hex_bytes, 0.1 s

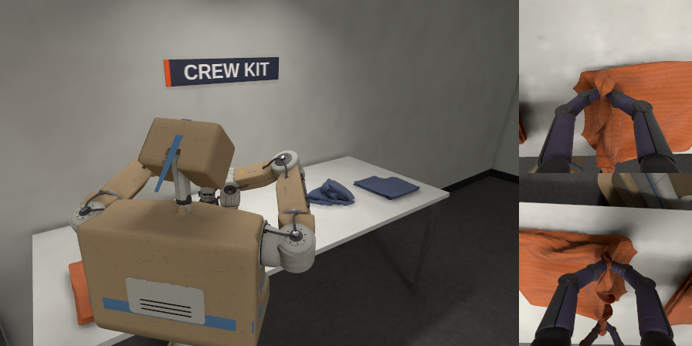R -112 732 1031, -6 99 9, -84 0 -55, 0, tips 0 -5 146, 0 12 146. L -217 731 1195, -8 99 12, 83 0 55, 1, tips 0 5 146, 0 -12 145. Base. Camera 1633, 0 37 93, 100 -1 0

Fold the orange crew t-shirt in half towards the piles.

80984185F800800800FFF8008008008008008007F47C1866800800800FFF800800800800800800800800800
